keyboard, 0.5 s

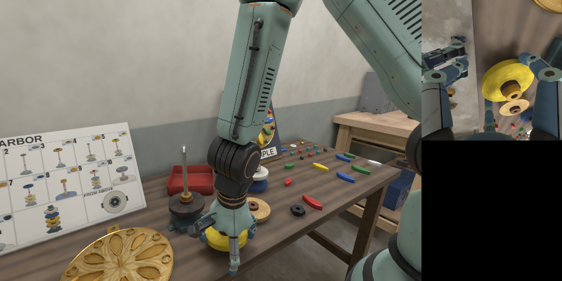R 37 398 385, -1 98 18, -7 -18 98, 105, tips 0 -55 149, 59 25 147, -58 24 147. Base. Camera 440, 0 33 94, 100 1 0

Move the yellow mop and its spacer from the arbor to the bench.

> a1 f18 s2 k5 x15 thumb 0 -5 0 index 6 2 1 middle -8 2 1
